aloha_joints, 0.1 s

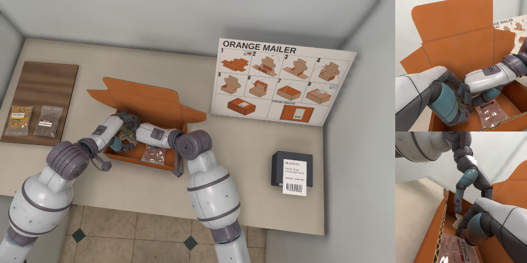R joints 60 17 -32 79 79 -62 -51, 797 50 901, 12 41 -91, 26 87 42, 0, tips 16 61 149, 29 58 153, 5 66 155. L joints 53 24 -27 104 31 -72 37, 788 77 958, 11 -36 -93, -99 4 -13, 60, tips 22 -28 153, 30 -116 155, 5 -101 155. Torso joints 497. Base. Camera 533 -184 1895, 31 4 -95, 12 -99 0
[0.922, 0.418, -0.469, 1.821, 0.536, -1.260, 0.654, 0.51, 0.022, -0.028, 0.153, 0.030, -0.116, 0.155, 0.005, -0.101, 0.155, 1.044, 0.291, -0.561, 1.384, 1.374, -1.085, -0.890, 0.00, 0.016, 0.061, 0.149, 0.029, 0.058, 0.153, 0.005, 0.066, 0.155, 0.497, 0.000, 0.000, 0.000]

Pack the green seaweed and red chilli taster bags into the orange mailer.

[0.936, 0.423, -0.462, 1.830, 0.549, -1.279, 0.653, 0.50, 0.022, -0.027, 0.153, 0.030, -0.116, 0.155, 0.006, -0.099, 0.154, 1.047, 0.290, -0.565, 1.377, 1.371, -1.089, -0.885, 0.00, 0.024, 0.081, 0.139, 0.029, 0.042, 0.145, 0.006, 0.055, 0.149, 0.496, 0.000, 0.000, 0.000]
